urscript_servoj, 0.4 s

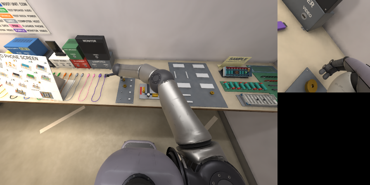R joints 98 -14 51 53 83 49 -101, 606 150 39, 0 0 -100, 100 0 0, 40, tips 12 13 104, 20 66 105, 5 66 105, -8 34 55. Torso joints 763. Base. Head 2 58. Camera 120 3 598, 53 2 -85, 4 -100 0
servoj([1.7076, -0.2382, 0.8816, 0.9213, 1.4479, 0.8530, -1.7633])
rq_move(127)
set_thumb([0.012, 0.013, 0.104])
set_index([0.020, 0.066, 0.105])
set_middle([0.005, 0.066, 0.105])
set_ring([-0.008, 0.034, 0.055])
set_torso([0.763])
set_base([0.000, 0.000, 0.0000])
set_head([0.0427, 1.0101])

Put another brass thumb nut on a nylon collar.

servoj([1.6453, -0.2586, 0.8536, 0.8704, 1.4231, 0.8235, -1.7527])
rq_move(160)
set_thumb([0.012, 0.018, 0.104])
set_index([0.020, 0.061, 0.105])
set_middle([0.005, 0.061, 0.105])
set_base([0.000, 0.000, 0.0003])
